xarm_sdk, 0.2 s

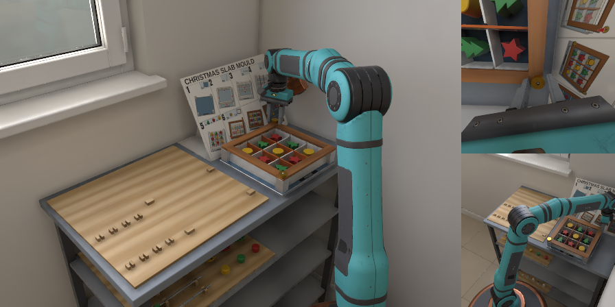R 478 -603 84, -1 0 -100, 99 -16 -1, 34. Camera 114 743 753, 32 -80 -51, -93 -38 1
arm.set_servo_cartesian([477.9, -603.0, 84.2, -179.6, -0.1, 80.8])
arm.set_gripper_position(263)

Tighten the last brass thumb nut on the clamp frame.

arm.set_servo_cartesian([477.8, -603.3, 84.4, -179.7, 0.0, 81.4])
arm.set_gripper_position(124)
